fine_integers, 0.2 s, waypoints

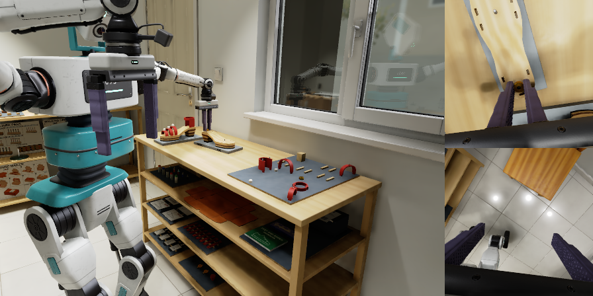R 458 -277 318, 0 0 -100, 0 -100 0, 128. L 84 789 95, 1 0 -100, -49 -87 0, 18. Base. Camera 867 -733 472, -39 88 -28, 91 41 1
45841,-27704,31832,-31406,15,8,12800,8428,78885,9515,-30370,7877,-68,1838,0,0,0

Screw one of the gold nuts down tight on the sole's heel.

45915,-27632,31876,-31412,6,1,12800,8437,78888,9399,-27491,15114,-1,11,44,-8,-2
